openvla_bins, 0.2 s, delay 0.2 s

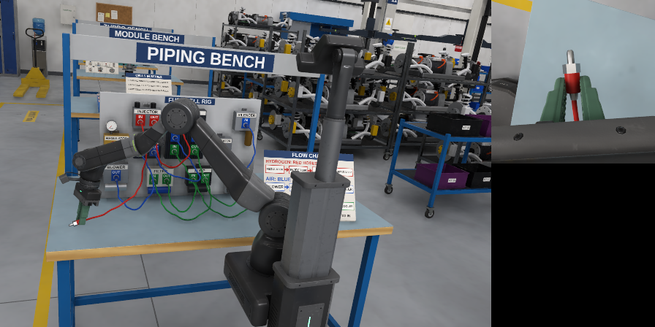R -572 197 1484, -27 95 15, -64 -29 71, 15. Base. Camera 753, 11 -95 -30

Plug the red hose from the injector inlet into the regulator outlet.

129 108 138 122 155 137 1 128 128 128
